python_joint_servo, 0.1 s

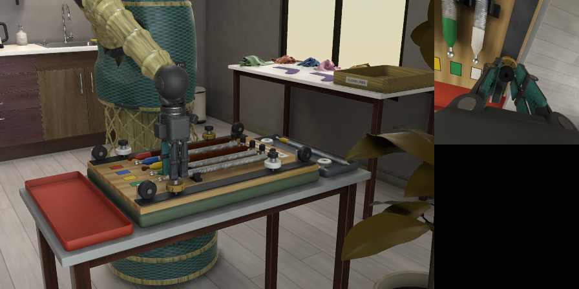R joints 119 34 21 69 -42 -58 -79, 892 -494 131, 0 0 -100, 99 -11 0, 29. Torso joints 581. Base. Camera 1875 -1136 556, -75 60 -29, 62 78 -1
arm.servo_j([2.077, 0.601, 0.369, 1.201, -0.736, -1.019, -1.377])
arm.gripper.move(0.029)
torso.move(0.581)
base.move(0.000, 0.000, 0.000)

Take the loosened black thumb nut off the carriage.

arm.servo_j([2.076, 0.598, 0.365, 1.196, -0.736, -1.029, -1.376])
arm.gripper.move(0.000)
